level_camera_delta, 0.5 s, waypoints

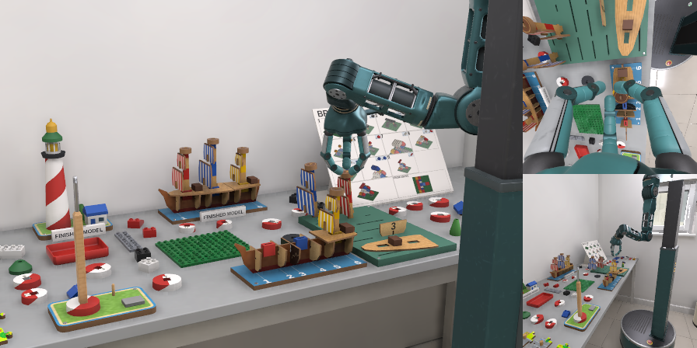R 189 369 1488, 7 97 23, -16 24 -96, 16, tips 0 -17 152, 14 8 152, -14 8 152. Base. Camera 1342, 0 25 97, 100 -1 0

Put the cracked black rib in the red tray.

R445503467505459495501t500500499i500500500m500500500 B500500500
